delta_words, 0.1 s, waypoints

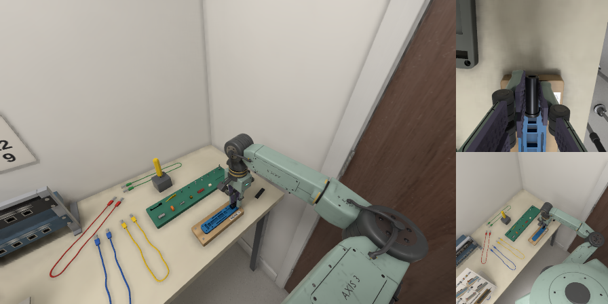R 33 520 426, 0 100 0, 66 0 -75, 14. Base. Camera 566, 0 57 82, 100 0 0

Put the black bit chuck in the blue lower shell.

R right 0 close 14 B500500499
